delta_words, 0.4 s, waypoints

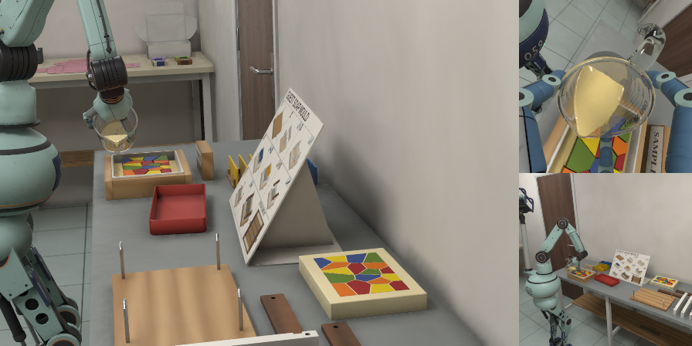R -386 437 2164, -12 62 78, 98 -5 19, 103, tips 0 -59 147, 51 31 147, -51 31 146. Base. Camera 586, -1 26 97, 100 3 0

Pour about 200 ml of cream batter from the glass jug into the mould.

R left 1 up 10 away 11 tipnear 18 tipright 3 close 15t499524498i465480493m538483494 B500500500
